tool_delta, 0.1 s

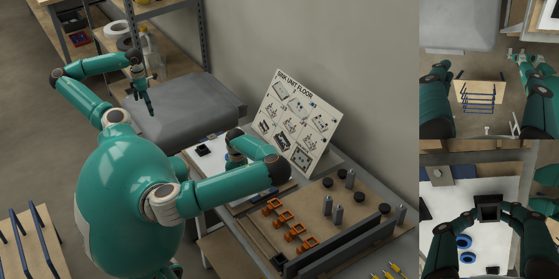R -7 1229 1191, -2 100 -1, -88 -3 -48, 32, tips 0 -25 145, 12 25 146, -12 25 146. L -383 1082 1571, 0 100 0, 49 0 -87, 126, tips 0 75 145, 12 -74 147, -12 -74 147. Base. Camera 2158, -6 64 77, 100 9 0

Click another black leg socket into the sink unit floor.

R500500506500500500485t500518494i500485496m500485496 L500500500 B500500500
